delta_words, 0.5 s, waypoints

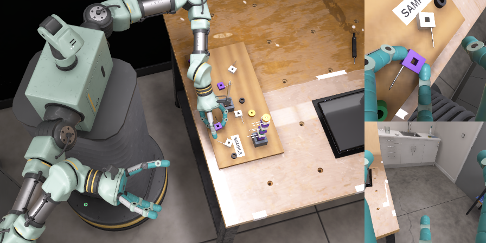R -88 1186 335, 98 7 -20, -21 34 -91, 142, tips 0 -82 147, 71 41 147, -71 41 147. L 87 1697 745, 24 76 -60, -4 -62 -79, 55, tips 0 62 147, 31 -18 145, -6 -5 147. Camera 1749, -2 91 41, 100 2 0

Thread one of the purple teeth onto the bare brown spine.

R right 0 tipaway 0 L right 6 up 118 away 33 tipaway 7 ccw 38 tipleft 6 close 15t500500499i492503498m508499497
